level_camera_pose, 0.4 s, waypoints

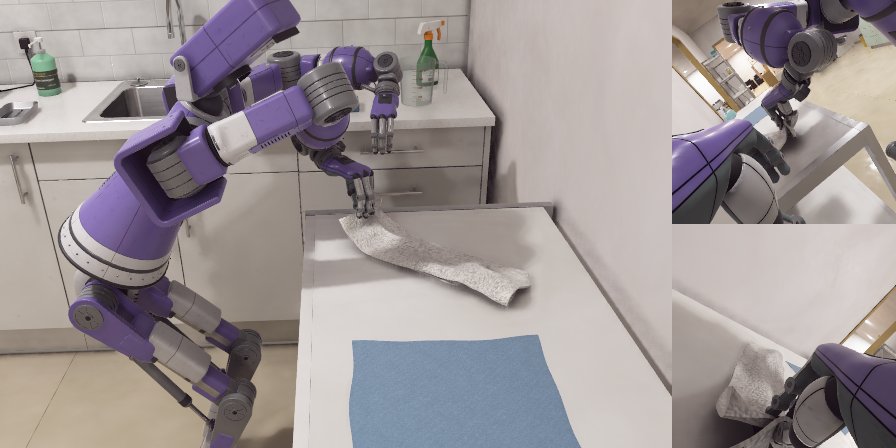R 48 644 1349, 24 89 -38, 64 -44 -62, 1, tips 9 33 125, 26 47 125, 3 51 127, -13 49 123. L 89 599 1621, -3 97 -25, 12 25 96, 45, tips 15 -17 124, 21 -77 125, 4 -77 125, -12 -77 122. Camera 712, -1 45 89, 100 3 0
R512661587524589462564456438001t500500500i500500500m500500500r500500500 L522650655497597475512525596045t500500500i500500500m500500500r500500500

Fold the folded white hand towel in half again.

R507669592524589462565456437000t508525491i494490495m501492495r501496498 Li500499499r500501500
